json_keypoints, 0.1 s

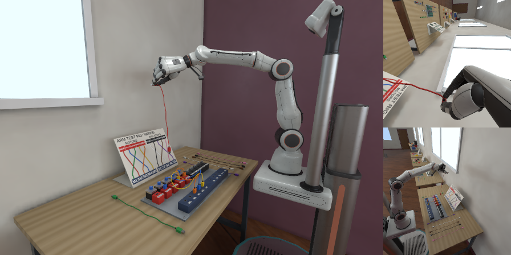R 723 294 585, 82 -2 -57, 10 99 11, 1, tips 18 51 177, 23 82 178, 10 64 88, -15 61 79, -31 60 72. Base. Camera 1 1069 533, 52 -83 -19, -85 -53 2
{"arm": {"points": [624.1, 296.3, 653.4, 721.6, 283.7, 583.8, 723.6, 304.5, 586.0], "thumb": [17.8, 50.7, 176.8], "index": [22.6, 82.4, 178.4], "middle": [9.6, 63.6, 88.4], "ring": [-14.7, 61.3, 79.1], "little": [-31.4, 59.6, 71.8]}, "base": [0.0, 0.0, 0.000]}

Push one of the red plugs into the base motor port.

{"arm": {"points": [624.0, 296.3, 653.7, 721.6, 284.2, 584.1, 723.5, 304.0, 586.2], "thumb": [20.8, 62.6, 173.4], "index": [24.4, 70.1, 174.3], "middle": [9.6, 63.7, 88.4], "ring": [-14.3, 61.6, 78.7], "little": [-30.6, 59.5, 72.1]}}
